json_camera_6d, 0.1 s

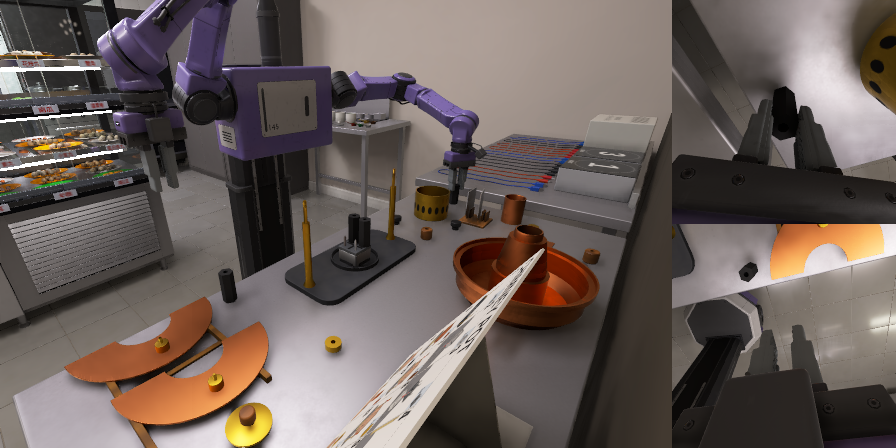R -308 -75 620, 2 91 41, -70 31 -65, 18. L 422 -133 1213, 2 91 41, -97 12 -23, 25. Base. Camera 455, -2 -91 -41
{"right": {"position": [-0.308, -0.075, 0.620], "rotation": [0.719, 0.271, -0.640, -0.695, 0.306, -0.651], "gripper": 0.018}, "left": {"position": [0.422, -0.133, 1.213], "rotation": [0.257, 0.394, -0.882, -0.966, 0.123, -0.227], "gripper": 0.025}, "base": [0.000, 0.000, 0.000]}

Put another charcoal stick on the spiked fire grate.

{"right": {"position": [-0.308, -0.075, 0.620], "rotation": [0.719, 0.271, -0.640, -0.695, 0.306, -0.651], "gripper": 0.018}, "left": {"position": [0.420, -0.139, 1.210], "rotation": [0.257, 0.394, -0.882, -0.966, 0.123, -0.226], "gripper": 0.000}, "base": [0.000, 0.000, 0.000]}
